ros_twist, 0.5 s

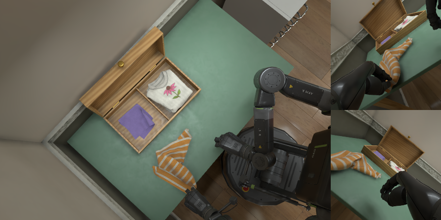R 431 47 860, 27 -1 -96, 94 -21 26, 0, tips 15 42 124, 24 50 125, 6 50 125, -10 41 60, -21 40 54. L 465 283 836, 16 -6 -98, -92 34 -17, 0, tips 17 -45 123, 27 -54 127, 6 -46 124, -10 -43 56, -22 -42 51. Base. Camera 639 171 2115, 5 -14 -99, -93 -36 0

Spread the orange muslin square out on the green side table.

right_twist: {linear: {x: 0.000, y: 0.000, z: 0.000}, angular: {x: 0.00, y: 0.00, z: 0.00}}
right_gripper: {position: 0.000}
right_thumb: {thumb_x: 0.000, thumb_y: 0.000, thumb_z: 0.000}
right_index: {index_x: 0.000, index_y: 0.000, index_z: 0.000}
right_middle: {middle_x: 0.000, middle_y: 0.000, middle_z: 0.000}
right_ring: {ring_x: 0.000, ring_y: 0.000, ring_z: 0.000}
right_little: {little_x: 0.000, little_y: 0.000, little_z: 0.000}
left_twist: {linear: {x: -0.077, y: 0.001, z: -0.032}, angular: {x: 0.03, y: 0.12, z: 0.00}}
left_gripper: {position: 0.000}
left_thumb: {thumb_x: 0.000, thumb_y: 0.000, thumb_z: 0.000}
left_index: {index_x: 0.000, index_y: 0.000, index_z: 0.000}
left_middle: {middle_x: 0.000, middle_y: 0.000, middle_z: 0.000}
left_ring: {ring_x: 0.000, ring_y: 0.000, ring_z: 0.000}
left_little: {little_x: 0.000, little_y: 0.000, little_z: 0.000}
cmd_vel: {linear: {x: 0.000, y: 0.000}, angular: {z: 0.000}}
